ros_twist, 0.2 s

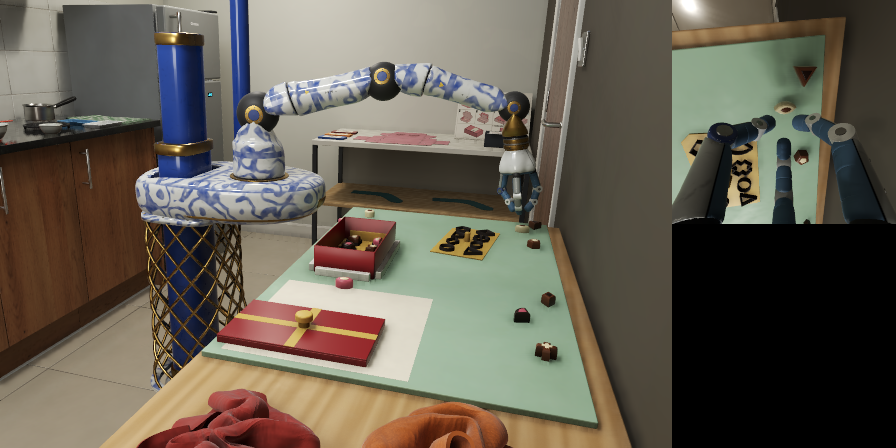R 745 70 77, 17 -1 -99, 80 -59 14, 24, tips 0 -20 147, 17 10 147, -17 10 146. Base. Camera 670 -1344 424, -27 92 -29, 96 28 2

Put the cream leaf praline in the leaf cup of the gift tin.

twist: {linear: {x: 0.034, y: 0.031, z: -0.070}, angular: {x: -0.03, y: -0.01, z: 0.24}}
gripper: {position: 0.024}
thumb: {thumb_x: 0.000, thumb_y: 0.000, thumb_z: 0.000}
index: {index_x: 0.000, index_y: 0.000, index_z: 0.000}
middle: {middle_x: 0.000, middle_y: 0.000, middle_z: 0.000}
cmd_vel: {linear: {x: 0.000, y: 0.000}, angular: {z: 0.00}}
